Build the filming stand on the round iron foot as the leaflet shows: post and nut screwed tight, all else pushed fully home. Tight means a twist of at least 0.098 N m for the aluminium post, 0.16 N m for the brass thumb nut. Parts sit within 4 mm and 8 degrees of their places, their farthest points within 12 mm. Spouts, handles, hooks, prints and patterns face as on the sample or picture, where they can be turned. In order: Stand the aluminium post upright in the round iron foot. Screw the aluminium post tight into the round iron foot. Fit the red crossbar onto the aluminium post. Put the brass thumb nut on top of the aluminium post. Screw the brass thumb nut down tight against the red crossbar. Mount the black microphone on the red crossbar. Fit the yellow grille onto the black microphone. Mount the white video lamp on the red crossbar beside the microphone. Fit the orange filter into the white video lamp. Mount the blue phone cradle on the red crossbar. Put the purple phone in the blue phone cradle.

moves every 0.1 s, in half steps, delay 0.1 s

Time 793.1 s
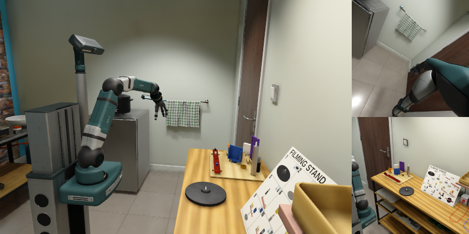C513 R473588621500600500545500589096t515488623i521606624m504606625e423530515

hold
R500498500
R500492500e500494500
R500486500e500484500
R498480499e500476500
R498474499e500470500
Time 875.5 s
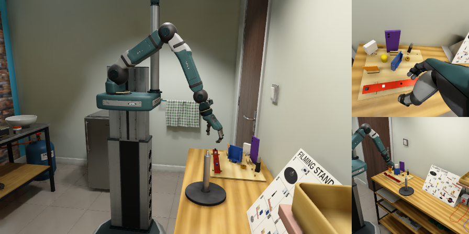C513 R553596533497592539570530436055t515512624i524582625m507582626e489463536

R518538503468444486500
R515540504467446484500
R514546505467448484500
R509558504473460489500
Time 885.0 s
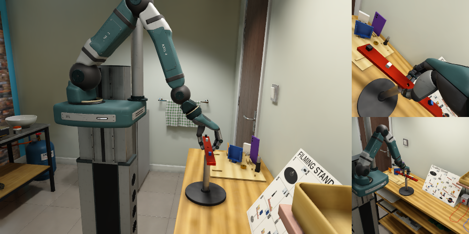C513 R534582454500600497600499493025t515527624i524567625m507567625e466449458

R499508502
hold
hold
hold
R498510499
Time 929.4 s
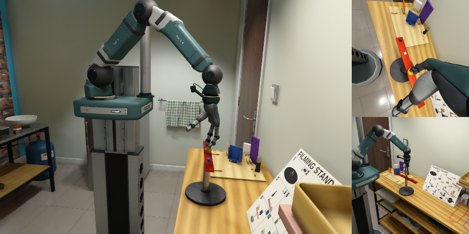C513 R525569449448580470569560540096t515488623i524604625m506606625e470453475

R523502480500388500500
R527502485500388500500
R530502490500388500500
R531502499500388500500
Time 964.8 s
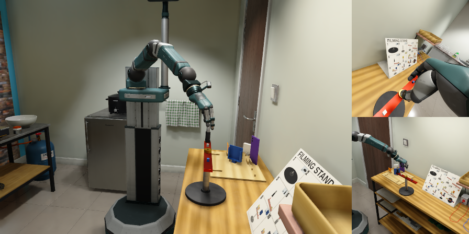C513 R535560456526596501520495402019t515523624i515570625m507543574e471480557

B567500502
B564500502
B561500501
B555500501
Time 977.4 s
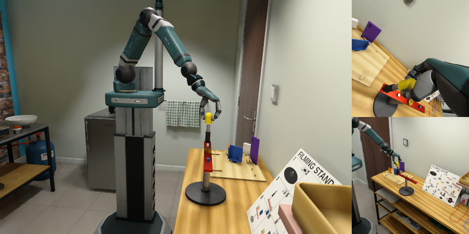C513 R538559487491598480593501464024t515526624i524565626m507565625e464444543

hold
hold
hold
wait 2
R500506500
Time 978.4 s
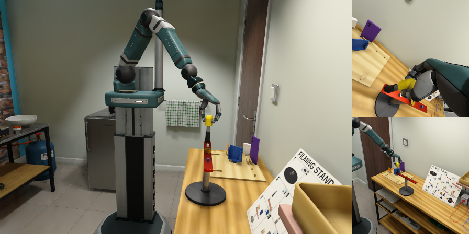C513 R539561487491598481593501463024t515526624i524565626m507565625e466445542

hold
R500500500
hold
R500500500t502513497i499493498m499494498
R500510500t503520494i499489496m499491496
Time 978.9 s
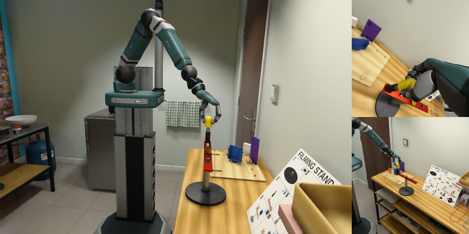C513 R538562487491598481593501463024t516526624i524565626m506565625e466446541

R500520500t503522493i499488496m499490496
R500524500t502523493
R500524500m500492497
R500524500
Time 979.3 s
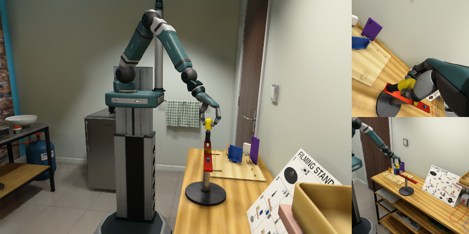C513 R538566487491598481593501463023t516527624i525565625m506564625e468447540

R500524500
R500524500
R500528500
R501530498
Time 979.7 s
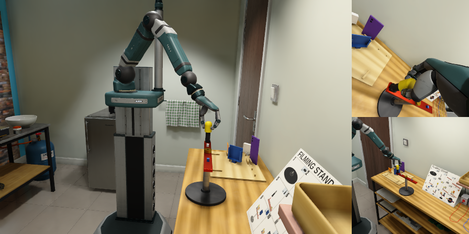C513 R538569487492598480593500463022t515526624i525564625m506563624e470449539

hold
hold
hold
R500510500
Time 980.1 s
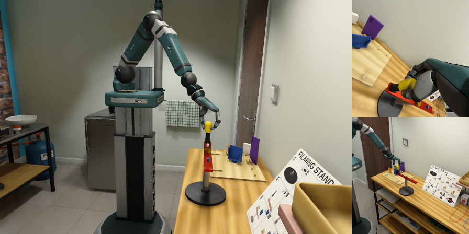C513 R539569487492598480593500463022t514526624i524563624m506563624e470450538

R500496500
R501496498
R500496500
hold
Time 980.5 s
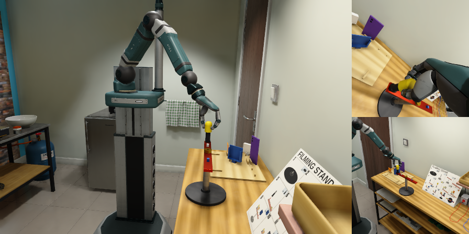C513 R539569487491598481593501463023t515526624i525564625m506563624e469449539

hold
hold
R500496500
Rt502523493m500491496
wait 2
R500498500t501512497i499494498m500496498
R500500500t501500500i500499500m499500500
Rt500498500i500502500m500502500
R500496500t500497500i500504500m500504500
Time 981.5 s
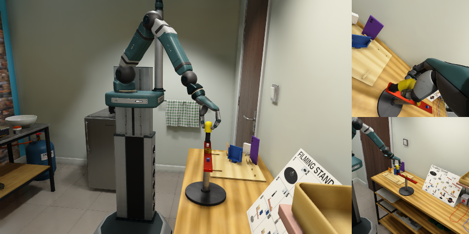C513 R539569487492598481593501463025t515524625i525565625m506564625e469449539

R500482500t500491500i500511500m500511500
R499466502t500489499i499512500m500512500
R499444502t501493499
R497434500t501498500m500504501
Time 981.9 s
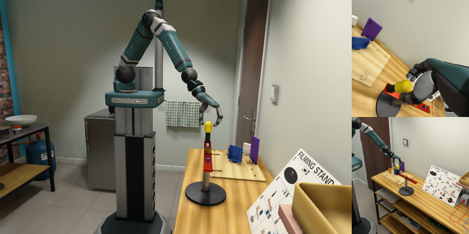C513 R539563487492598481593501463046t515515624i524576625m506576625e468447541

R498454499
hold
Rt500501500
hold
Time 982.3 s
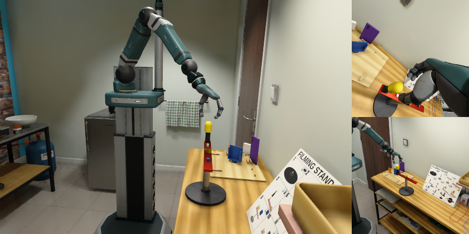C513 R539556487492598481593501463049t515514624i524578625m506578626e463443544

hold
hold
hold
hold
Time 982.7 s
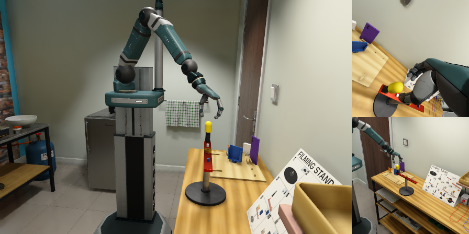C513 R538556487491598481593501463048t515515624i524578625m506578626e463443544

R499500502
hold
hold
hold
R530506510518518493500t500495500i500505500m501505499
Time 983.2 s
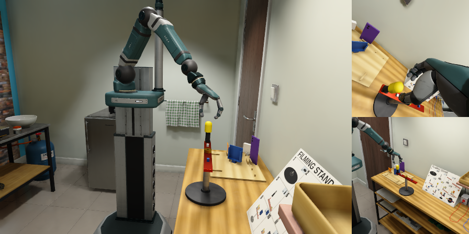C513 R538556487491598481593501463048t515515624i524578625m506578626e463443544

R559514522533538487500
R576520533541548486500m500504500
R579522538544552486500
R577520544543554487500
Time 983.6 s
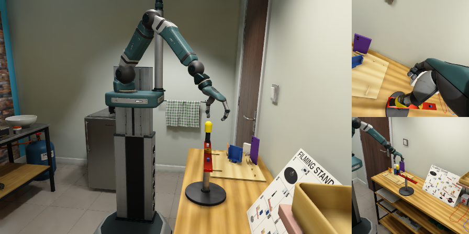C513 R549558492496600502583504444057t515511624i524583625m507583625e469447542

R576522548541554489500
R577524554541556489500
R575524560540558490500
R575524567540558493500
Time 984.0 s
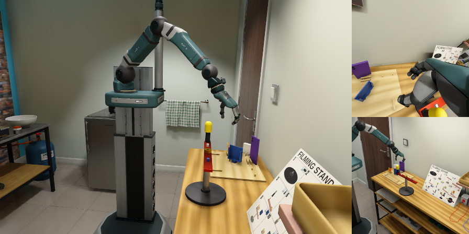C513 R566563503512594531555520419058t515510624i524583625m506583625e479455542

R574524571538558496500
R573526576537558498500
R571526582536560500500
R569524591534562501500
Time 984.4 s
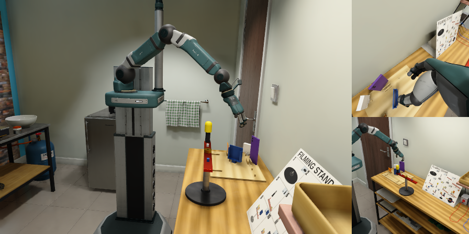C513 R583568519532582548519544412058t515510624i524583625m506583625e490464546

R567524597533562503500
R566524601531562506500
R564526604527562508500
R557534604524558508500
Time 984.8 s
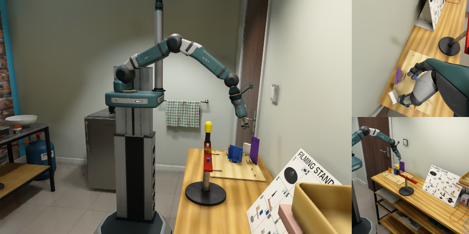C513 R598573539552571547479564426058t515510624i524583625m506583625e499474555

R549546598520552507500
R532576570512538507500
R515602537508520503500
R506606512503508500500
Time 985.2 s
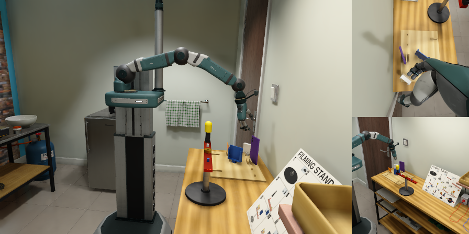C513 R609587559563569535450571450058t515510624i524583625m506583625e509496565

R500588503
R499552502
hold
R498500499
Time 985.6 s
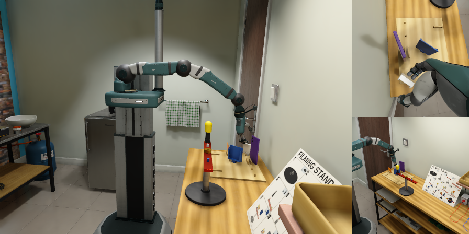C513 R610603560564569534450571451058t515510624i524583625m506583625e510505565

hold
R498504499t500504500i500496500m500496500
R500528500t500506500i500497500m500498500
R501552498t500503500i500497500m500497500
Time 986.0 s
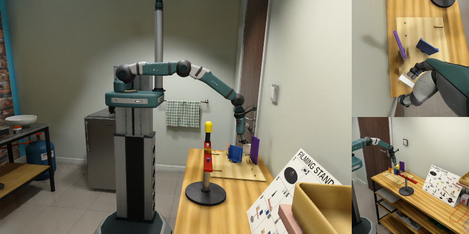C513 R610603559564569534450572451056t515511624i524582625m506582625e510505565

R501566498t500504500
R500562500500500500500t499500500
R499548502t500499500
R500530500t500499500
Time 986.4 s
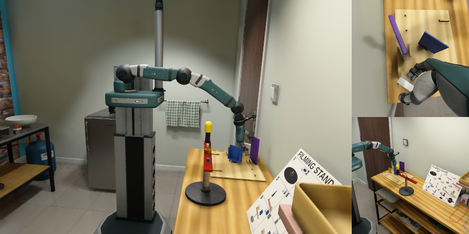C513 R610615559564569535450571451049t515516624i524579625m506580625e511517565

hold
hold
hold
R499500502
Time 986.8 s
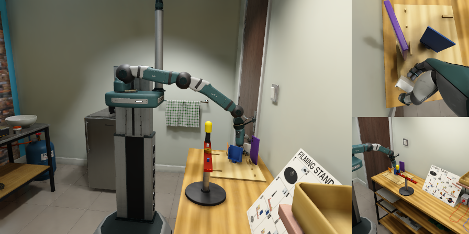C513 R610619559564569534450571451050t515515624i524579625m506580625e511522565

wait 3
Rt500505500i500495500m500495500
hold
Ri500495500m500495500
Rt500504500i500496500m500495500
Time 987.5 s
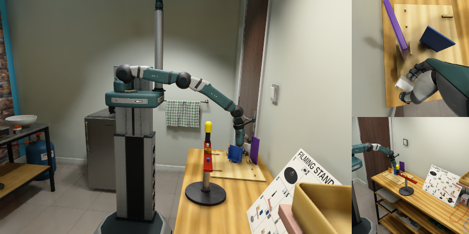C513 R610619559564569534450571451042t515518624i524575625m506575625e511522565

Ri500496500m500495500
Rt500499500i500496500m500495500
Ri500496500m500501500
Ri500496500
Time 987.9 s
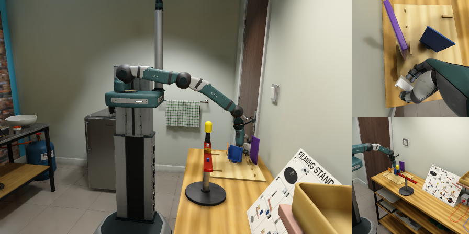C513 R610619559564569534450571451036t515519624i524570625m506570626e511522565

Ri500496500
Ri500496500
Ri500496500
Ri500495500
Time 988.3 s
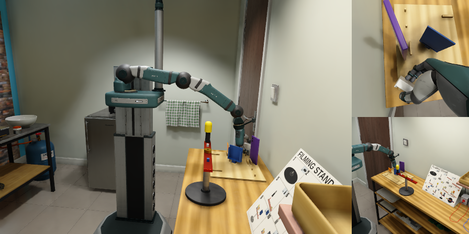C513 R610619559564569534450571451036t515518624i524565625m506573626e511522565

Rt500502500i499500500m500499500
Rt500506499i499499499m500497499
Rt501510499i499497499m500495499
Rt501511499i500496499m500495499
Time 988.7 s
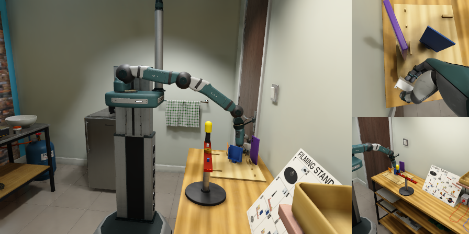C513 R610619559564569534450571451032t515521624i523564625m506571625e511522565

R498500499t500507499i500495499m500497499
Rt500506499i499493498m500496499
R497498498t500504499i499493498m500495499
R495498496t500504499i499494499
